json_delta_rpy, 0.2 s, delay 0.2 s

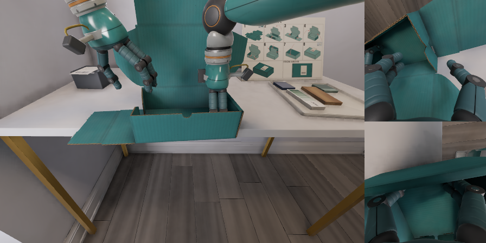R 550 -94 20, -2 -7 -100, -100 7 1, 72, tips 0 -45 146, 12 43 146, -12 45 147. L 539 121 119, 18 -25 -95, 41 90 -16, 90, tips 0 54 145, 12 -53 146, -12 -53 147. Base. Head 0 34. Camera 194 -1 241, 83 0 -56, 0 -100 0

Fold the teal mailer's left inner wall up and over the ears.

{"right": {"grip": 0.45}, "left": {"position": {"x": -30.9, "y": 24.5, "z": -5.2}, "rotation": {"roll": -3.2, "pitch": -4.9, "yaw": -5.1}, "grip": 0.72}}
